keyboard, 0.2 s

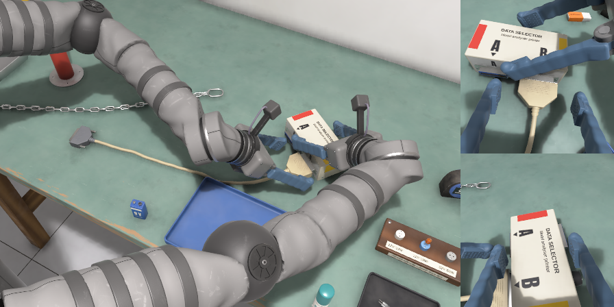R 193 739 609, -31 60 74, 92 0 38, 88. L 129 751 544, 67 68 29, 40 0 -92, 100. Camera 797, 0 80 60, 100 0 0

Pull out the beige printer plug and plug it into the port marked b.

R> d1 r11 s1 z13 L> a19 r31 s9
